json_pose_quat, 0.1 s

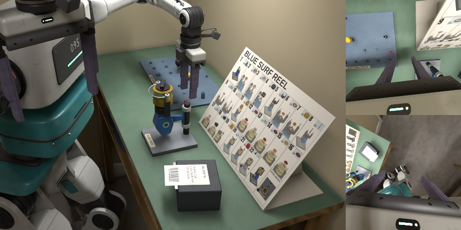R 243 -278 405, 0 0 -100, -63 -78 0, 128. L 386 317 99, 0 -1 -100, 58 -81 1, 59. Base. Camera 552 -786 757, -16 81 -56, 98 20 1
{"right": {"position": [0.243, -0.278, 0.405], "rotation": [0.002, -0.942, 0.335, 0.000], "gripper": 0.128}, "left": {"position": [0.386, 0.317, 0.099], "rotation": [0.004, 0.952, 0.305, -0.003], "gripper": 0.059}, "base": [0.000, 0.000, 0.000]}

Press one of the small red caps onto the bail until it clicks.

{"right": {"rotation": [0.001, -0.942, 0.335, 0.000]}, "left": {"position": [0.375, 0.350, 0.067], "rotation": [0.001, 0.951, 0.309, 0.002], "gripper": 0.025}}
